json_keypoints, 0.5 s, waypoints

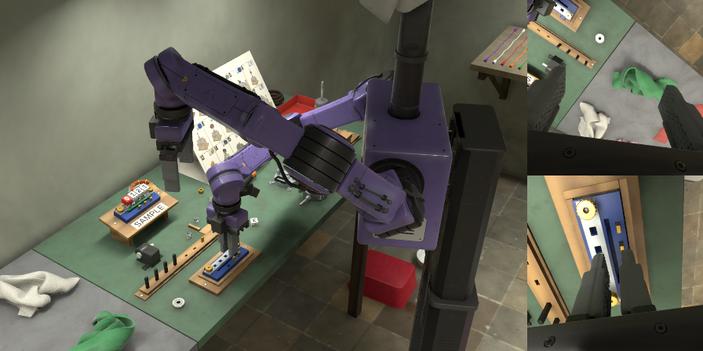R 441 49 890, 0 0 -100, -90 44 0, 15. L 488 236 1239, 0 0 -100, 0 100 0, 94. Base. Camera 159 1236 1916, 13 -82 -55, -99 -15 -1
{"right": {"points": [440.9, 48.6, 1010.1, 456.3, 40.9, 890.0, 424.9, 56.3, 890.1]}, "left": {"points": [488.4, 235.8, 1359.1, 488.4, 292.8, 1239.1, 488.4, 178.8, 1239.1]}, "base": [0.0, 0.0, 0.000]}

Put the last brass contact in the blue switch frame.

{"right": {"points": [530.2, -22.0, 1002.8, 546.8, -30.3, 882.7, 512.7, -13.6, 882.9]}, "left": {"points": [488.7, 235.5, 1359.0, 488.6, 292.4, 1239.0, 488.7, 178.4, 1239.1]}}
